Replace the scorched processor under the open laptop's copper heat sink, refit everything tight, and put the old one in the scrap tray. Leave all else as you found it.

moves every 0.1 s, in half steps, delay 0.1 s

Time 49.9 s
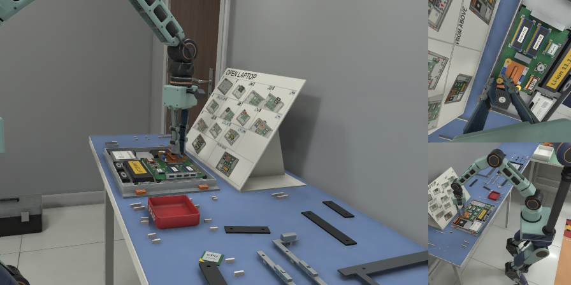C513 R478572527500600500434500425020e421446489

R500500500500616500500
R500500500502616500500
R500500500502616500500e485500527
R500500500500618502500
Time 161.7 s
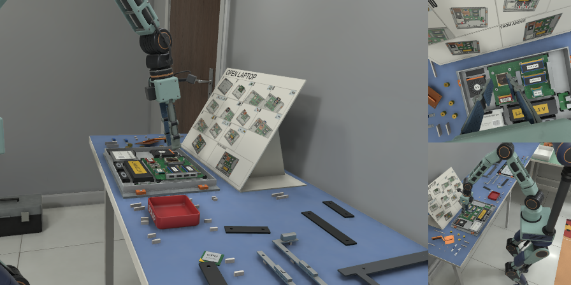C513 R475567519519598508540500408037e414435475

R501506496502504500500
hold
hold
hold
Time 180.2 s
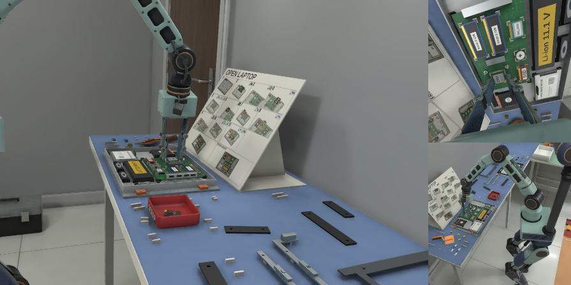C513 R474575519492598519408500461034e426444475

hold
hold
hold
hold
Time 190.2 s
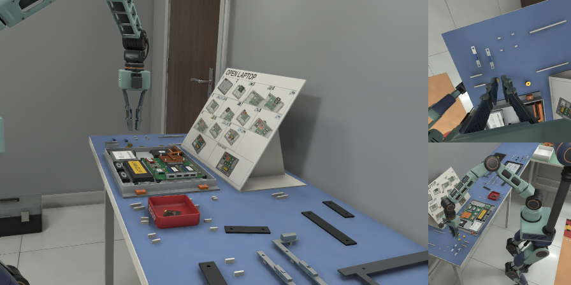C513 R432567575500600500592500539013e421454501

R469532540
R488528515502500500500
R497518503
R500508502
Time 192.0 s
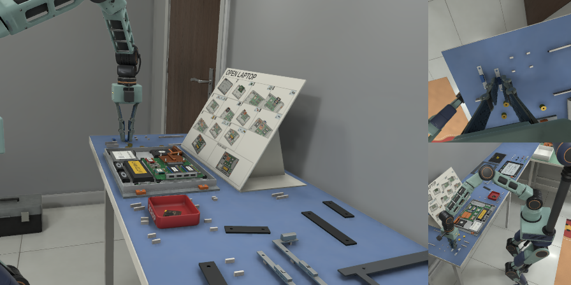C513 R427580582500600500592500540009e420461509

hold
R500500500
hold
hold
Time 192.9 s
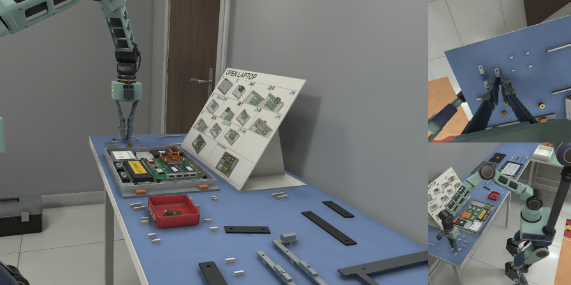C513 R427575581500600500592500539008e420457506

R539452438
R549472420
R558490412e522474431
R558498412e521480433
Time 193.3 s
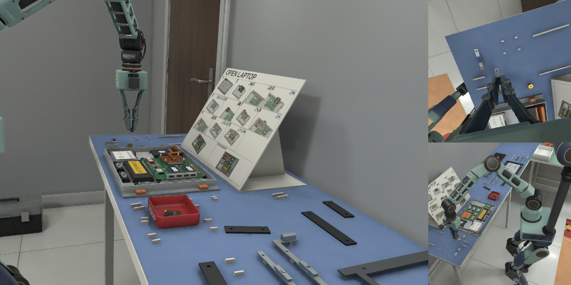C513 R436566567500600501592500539008e422449492

R556500411e516482436
R556500411e513484439
R558500412e511486441
R558500410e509488440
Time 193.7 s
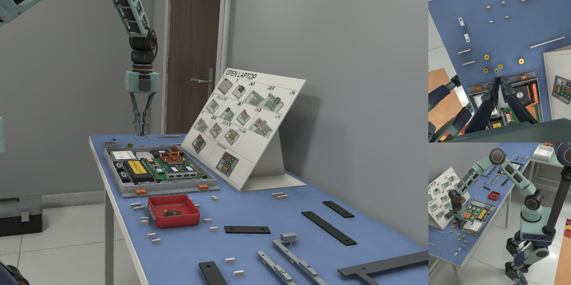C513 R448566548500600501592500539008e426445478

R556500411e509492442
R558500412498502500500e506494444
R554500419e505496448
R548500426
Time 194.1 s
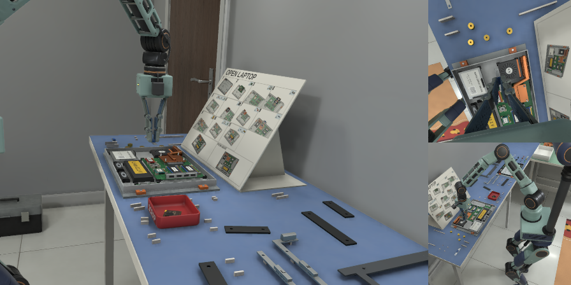C513 R461566528500600500592500538008e427444465

R535500445
R521500466
R510500484
R506500493
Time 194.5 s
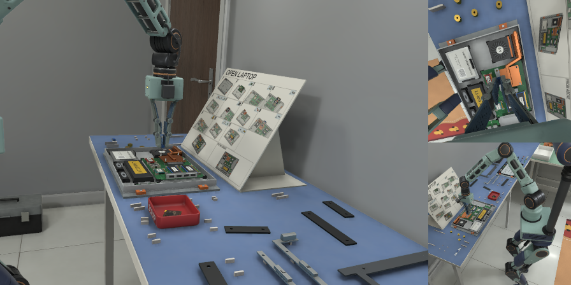C513 R467566518500600500592500539008e428444460

R502500499
hold
hold
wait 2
R501514496
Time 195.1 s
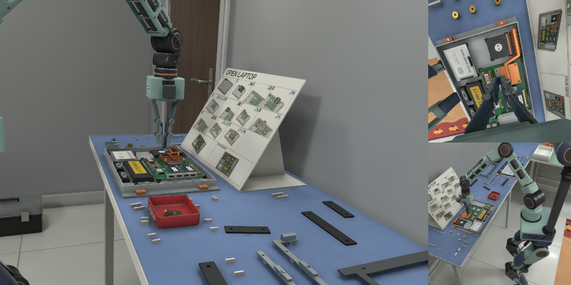C513 R468566517500600500592500538008e428444460

R504528493
R503530495
R500522498
R500518500
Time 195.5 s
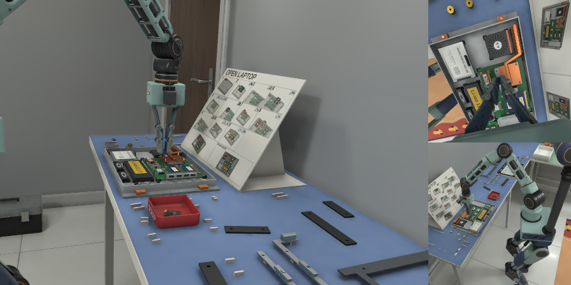C513 R468571516500600500592500538008e430446460

R500518500
R500512500
hold
R500502500
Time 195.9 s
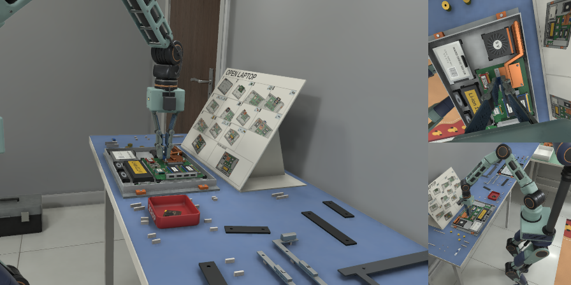C513 R468574516500600500592500538008e431447461

hold
R500502500500500500510
R500502500500500500507
hold
hold
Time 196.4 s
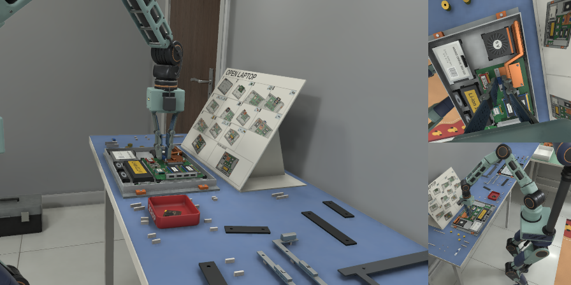C513 R468574516500600500592500538015e431447461

hold
hold
R500486502
R497474505
R482466522
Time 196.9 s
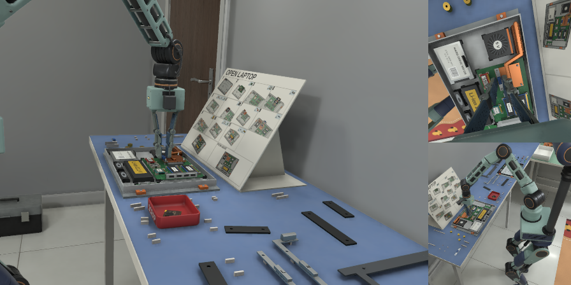C513 R468572517500600500592500538015e430446461

R464466542
R449478563
R439490575
R435498578e492500547
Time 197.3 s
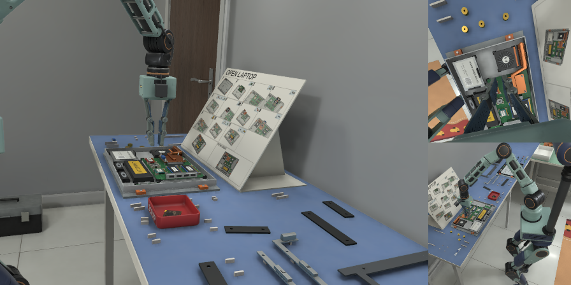C513 R458567529500600500592500538015e425442468

R434498580e492504547
R434500580
R435500583
R436500581
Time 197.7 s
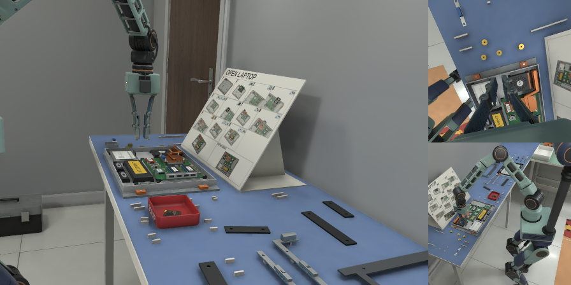C513 R444566547500600499592500538015e423444480

R436500581502500500500
R434500580
R434500580
R436502579
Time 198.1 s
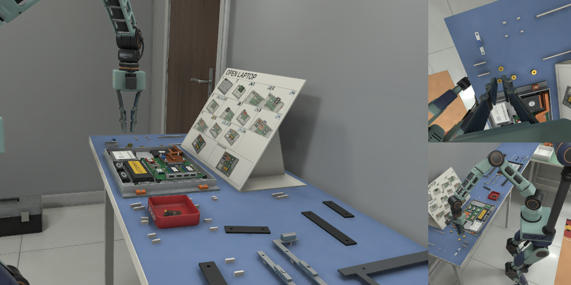C513 R430566564500600500592500538015e419446493

R436506579e485526558
R443518570e490532555
R454530558
R470534536
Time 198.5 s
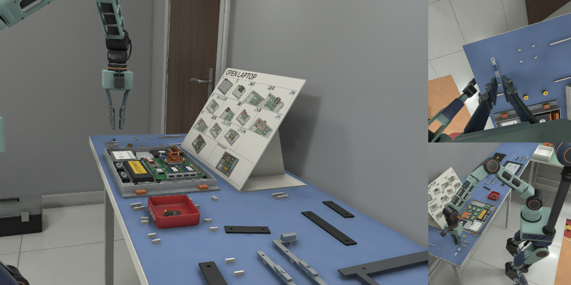C513 R417570580500600499592500538015e416453506

R486528515
R499516504
R501508502
hold
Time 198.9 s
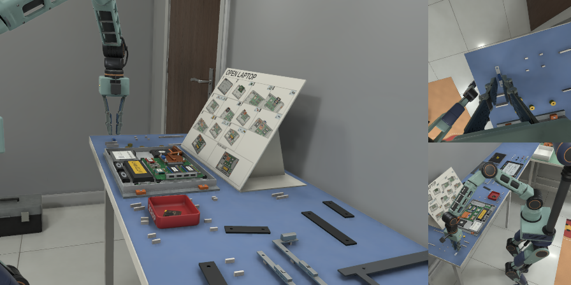C513 R416574582500600500592500538015e416456509

hold
hold
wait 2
R500514500
R500526502500498500500
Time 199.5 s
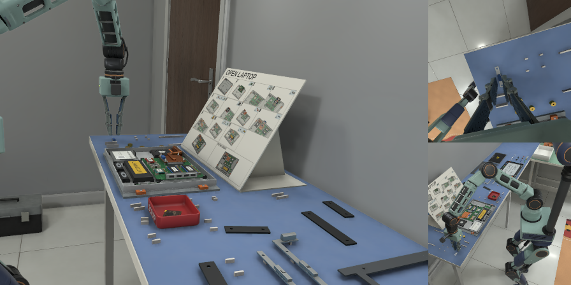C513 R416575582500600500592500538015e416456509

R500526502
R500518500
R500510500
hold
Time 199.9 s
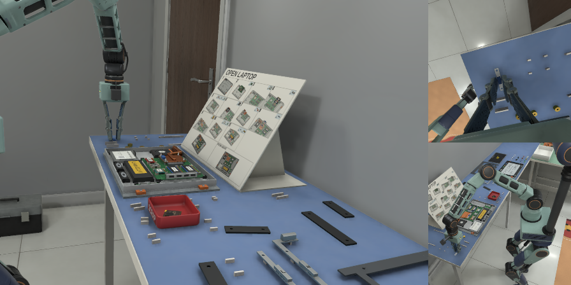C513 R416580582500600500592500539015e416458511

hold
R500498500500500500485
hold
hold
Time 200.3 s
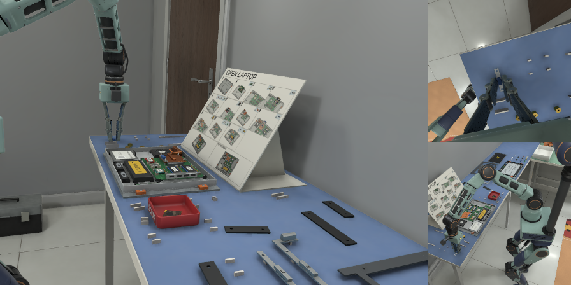C513 R416580582500600500592500539013e416458511

hold
hold
hold
hold
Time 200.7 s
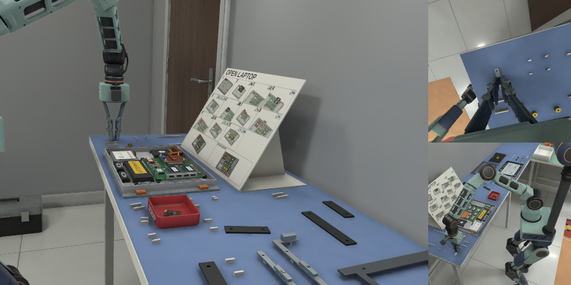C513 R416580582500600500592500539008e416458511

hold
R500486498
R503470497
R514450485
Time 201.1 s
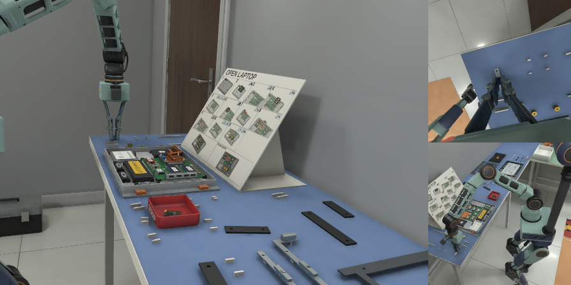C513 R416576582500600500592500539008e416456509

R530442471
R554452452
R570472437
R577490433e530486440
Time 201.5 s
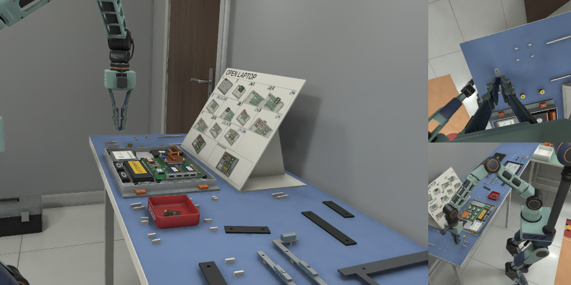C513 R426567572500600501592500539008e418449498

R578498429e529492441
R576500431e524494446
R578500429e522494446
R579500427e522496448
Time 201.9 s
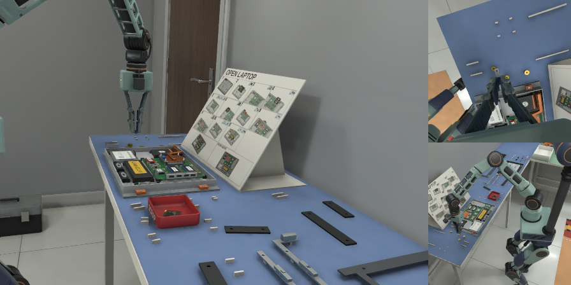C513 R443566557500600501592500539008e424448486

R578500429e521500450
R578500429e521502450
R576500429498502500500
R576500429
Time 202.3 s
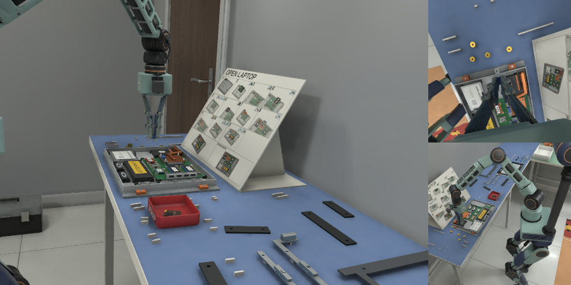C513 R460566541500600500592500539008e429448475

R578500431
R575500434
R567500439
R546500456
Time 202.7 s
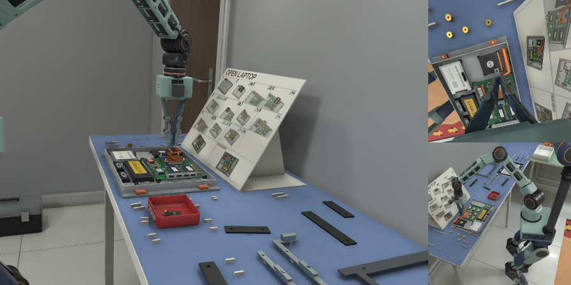C513 R476566526499600500592501539008e433450466

R527500474
R513500489
R507500496
hold
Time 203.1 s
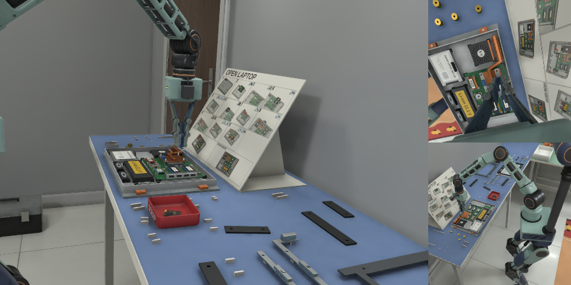C513 R480566523500600500592500539008e433451464

hold
hold
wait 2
R501514494
R504528491
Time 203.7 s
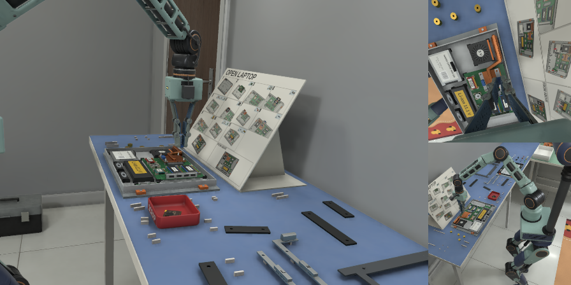C513 R480567523500600500592500539008e434451464

R504530493
R501522496e510514494
R498518500
R500518500
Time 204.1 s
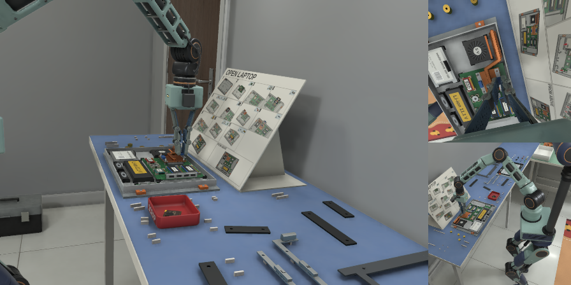C513 R480573521500600500592500538008e436454463

R500512500
R500504500
hold
hold
R500502500500500500510
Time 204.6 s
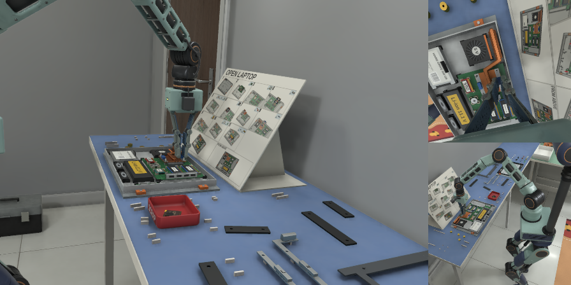C513 R481574522500600500592500539008e436455464

R500502500500500500507
hold
hold
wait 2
R500486502500494500500
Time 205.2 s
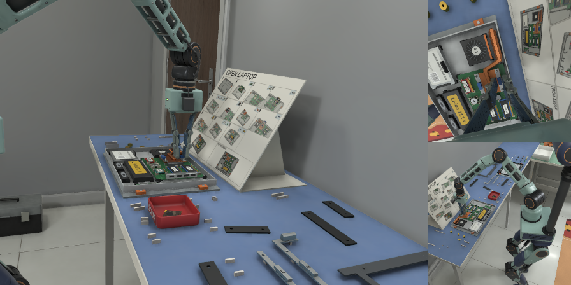C513 R480574522500600500592500539015e436455464

R497474505500488500508
R487466526500476500500
R477468550500464500500
R467476574500460500500
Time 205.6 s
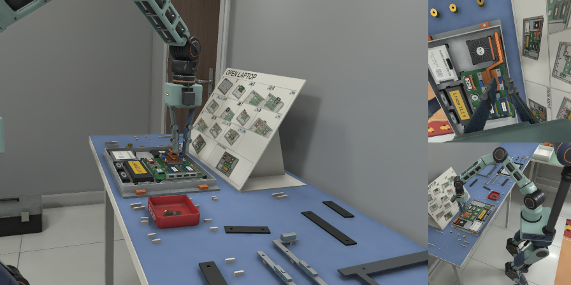C513 R479569525500600500586500551023e435453465

R462488585500462500500
R458498590500462500500
R458500590500462500500
R458502590500462500500
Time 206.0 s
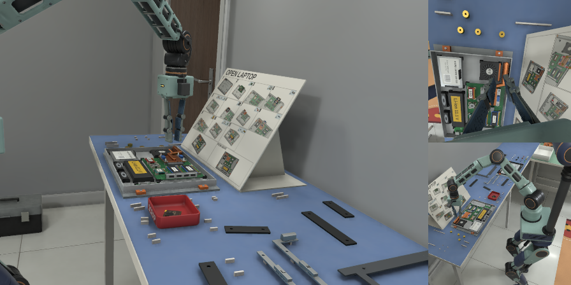C513 R470566544500600500568500574023e435456476

R459506589500462500500e503532552
R463518579502460500500
R471528565502460500500
R481532541500468498500
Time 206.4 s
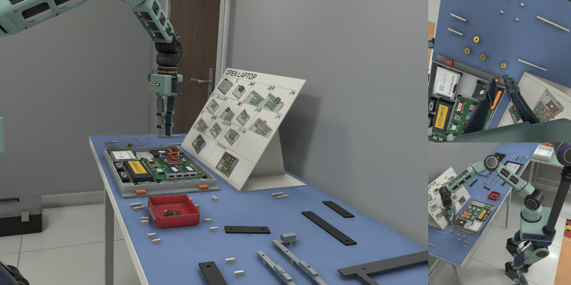C513 R462569562499600500543500590023e436464488

R492526516500480498500
R499516504502488500500
R500508502502494500500
hold
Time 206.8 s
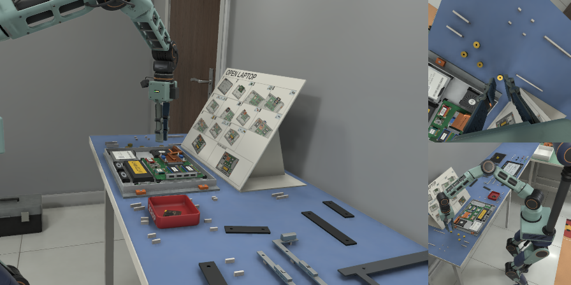C513 R460574566500600500529500596023e436467490

hold
hold
hold
hold
R500512500
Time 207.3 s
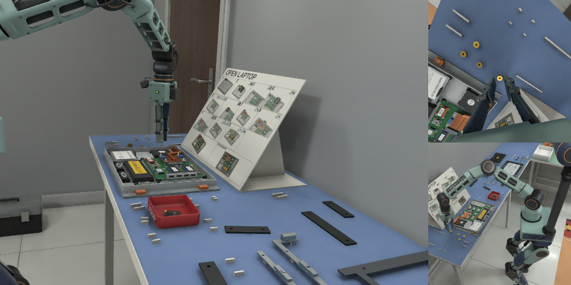C513 R460574566500600500529500596023e436467490

R500524500
R500526500
R500518500
R500510500
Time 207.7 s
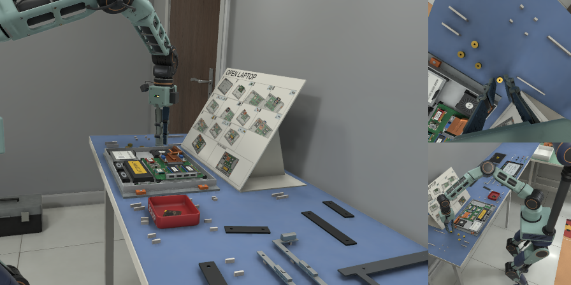C513 R460578566500600500529500596023e437469491

hold
hold
R500500500500500500477
hold
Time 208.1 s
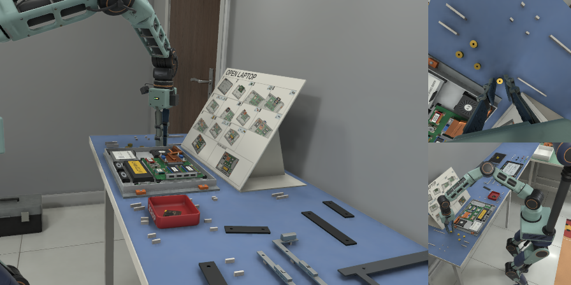C513 R460579566500600500529500596023e437469491

hold
hold
hold
hold
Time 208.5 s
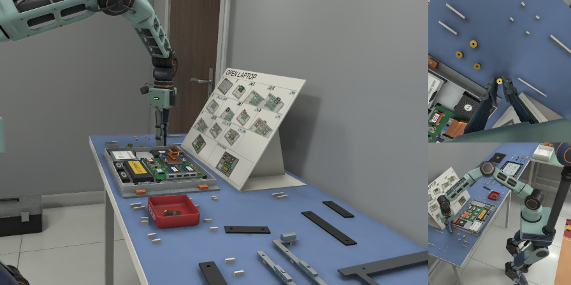C513 R460579566500600500529500596014e437469491

hold
hold
R500484500
R501466494500502500500
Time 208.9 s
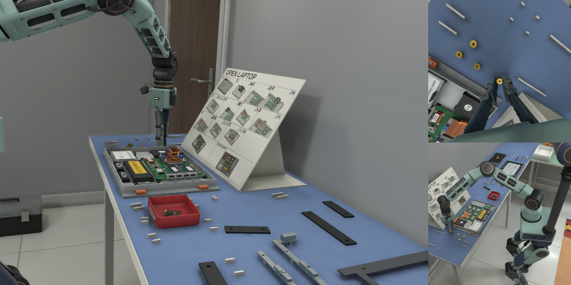C513 R460578566500600500529500596014e437469491

R504444476500504500500
R508436453500506500500
R515450425500508502500e499454432
R519474404500508502500e501462422
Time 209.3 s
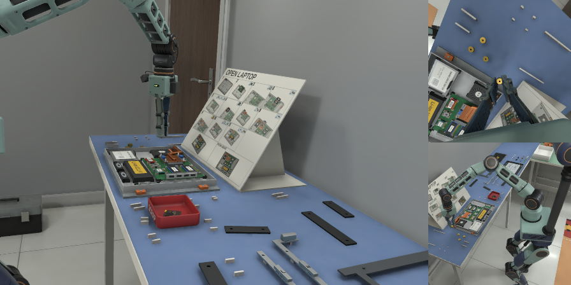C513 R462566556501600501533499594014e435459481

R521492394500508502500e498466419
R520498390500506502500
R520500391498506501500
R521502394498506500500
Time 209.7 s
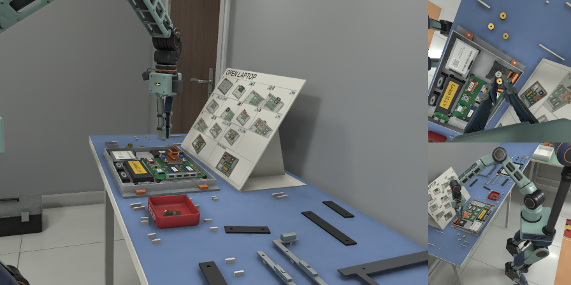C513 R466565533500600501538499592014e434451463

R520502398498506500500
R518500406498506501500
R514500431500504502500
R509500457500504500500
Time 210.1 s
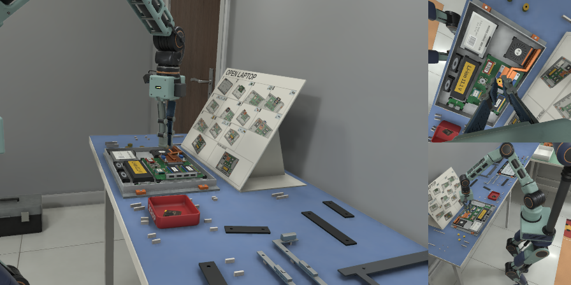C513 R470565513500600501542500591014e431447450

R505500479
R502500492498500500500
hold
R500500500
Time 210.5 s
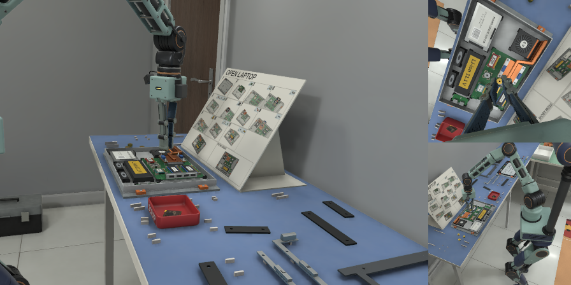C513 R471565510500600500543500590014e430446449

hold
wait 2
R500520500e513514499
R500538500500504500500
R500534500500524500500
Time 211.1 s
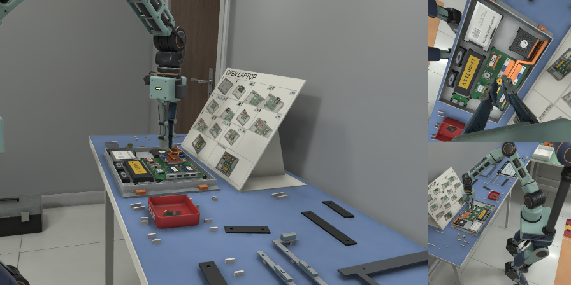C513 R471568510500600500543500590014e432449449

R498518501500546500500
R500510500500556500500
R500508500500554500500
R500504500500534500500
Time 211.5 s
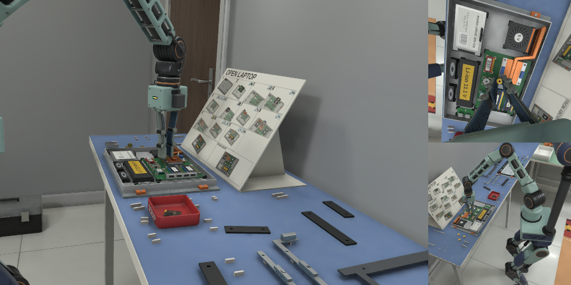C513 R471572510500600500570500571014e431448453

hold
hold
R500502500500548500500
R500502500500598500500
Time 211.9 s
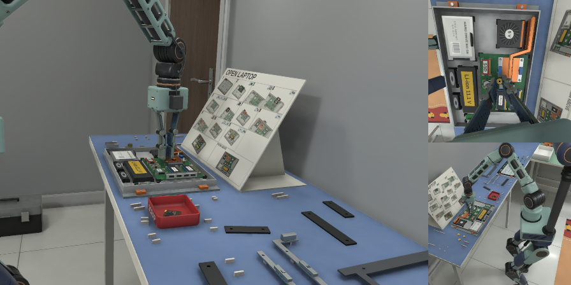C513 R471572510500600500579500561014e431447455

R500502500500616500500e481482532
R500502500500616500500
R500502500500616500500
R500502500500618500500
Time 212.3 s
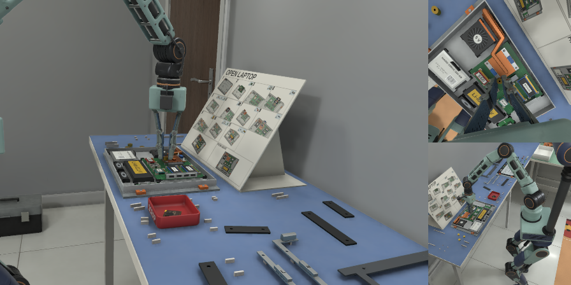C513 R471572510500600500598500480014e426443463

R500502500500616500500
R500502500500618500500
R500502500500618500500e484490531
R500500500500618500500
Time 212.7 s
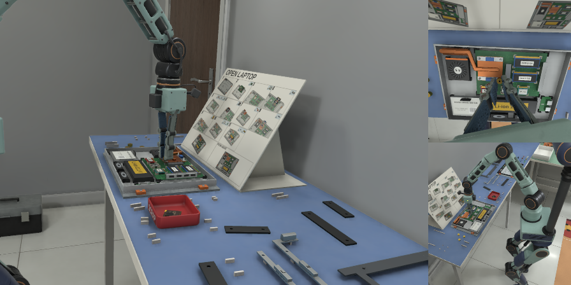C513 R471572510500600500547500412014e422440471

R500500502502618500500
R500500502500618500500
R500500502500616500500
R500500502502616500500
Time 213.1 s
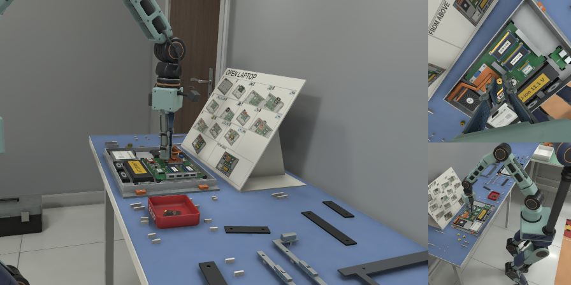C513 R471573510500600500462500408014e418439479

R500500502502618500500
R500500502500616500500
R500500502500618500500e486500531
R500500502500616500500
